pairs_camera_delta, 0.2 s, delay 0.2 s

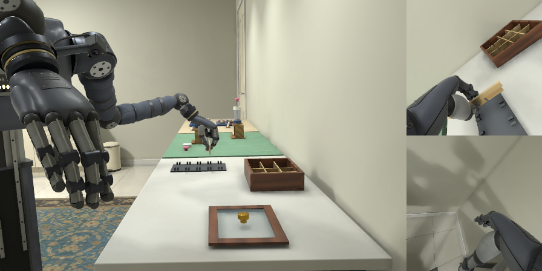R -150 55 402, 3 99 15, 71 8 -70, 96, tips 15 -12 123, 21 106 124, 4 106 125, -13 107 122, -28 104 102. L 26 44 1430, 9 98 15, -100 9 1, 0, tips 15 -40 124, 24 -54 125, 6 -54 125, -10 -40 59, -21 -40 53. Base. Camera 354, -3 -99 -15

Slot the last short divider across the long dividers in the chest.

R: position x=+0 y=+0 z=+0 | L: position x=+33 y=-20 z=-29 rotation rx=-0.3 ry=-13.3 rz=-1.9 grip=+1 thumb thumb_x=+2 thumb_y=-15 thumb_z=-6 index index_x=-2 index_y=+8 index_z=-3 middle middle_x=-1 middle_y=+8 middle_z=-4 ring ring_x=+0 ring_y=-1 ring_z=-1 little little_x=+0 little_y=-1 little_z=-3 | base forward=+0 left=+0 turn_left=+0.0
